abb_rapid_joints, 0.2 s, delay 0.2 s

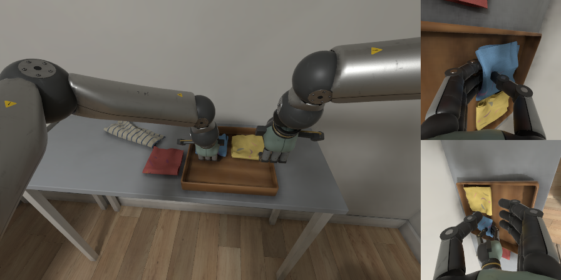R joints 126 29 -117 116 -65 -6 -6, 588 -125 150, 50 1 -87, -87 0 -50, 30, tips 0 -25 145, 23 22 147, 0 23 147, -23 23 147. L joints 103 15 -117 90 -57 -22 -17, 691 59 31, 59 0 -81, 81 -1 59, 0, tips 0 7 143, 23 -13 146, 0 -10 145, -23 -13 147. Torso joints 617. Base. Camera 140 7 552, 75 7 -66, 9 -100 0
T_ROB_R: MoveAbsJ [125.5,28.9,-117.4,115.5,-65.2,-6.0,-6.0], vmax, fine, tool0;
T_ROB_R: g_MoveTo 30.3;
T_ROB_R: Set_thumb [0.0,-24.8,145.1];
T_ROB_R: Set_index [23.0,22.4,147.0];
T_ROB_R: Set_middle [0.0,23.2,146.7];
T_ROB_R: Set_ring [-23.0,22.9,146.6];
T_ROB_L: MoveAbsJ [103.3,15.4,-117.0,90.2,-56.6,-22.5,-16.8], vmax, fine, tool0;
T_ROB_L: g_MoveTo 0.1;
T_ROB_L: Set_thumb [0.0,7.4,142.7];
T_ROB_L: Set_index [23.0,-12.9,146.3];
T_ROB_L: Set_middle [0.0,-10.4,145.4];
T_ROB_L: Set_ring [-23.0,-12.6,146.6];
Set_torso [617.3];
Set_base [0.0,0.0,0.0];

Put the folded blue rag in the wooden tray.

T_ROB_R: g_MoveTo 31.0;
T_ROB_R: Set_thumb [0.0,-24.9,145.1];
T_ROB_R: Set_index [23.0,22.5,147.0];
T_ROB_R: Set_middle [0.0,23.9,146.6];
T_ROB_L: MoveAbsJ [103.4,15.2,-116.8,89.4,-56.6,-21.9,-17.3], vmax, fine, tool0;
T_ROB_L: g_MoveTo 36.7;
T_ROB_L: Set_thumb [0.0,28.8,144.9];
T_ROB_L: Set_index [23.0,-22.5,146.2];
T_ROB_L: Set_middle [0.0,-25.3,146.8];
T_ROB_L: Set_ring [-23.0,-22.5,146.5];
Set_base [0.0,0.1,0.0];
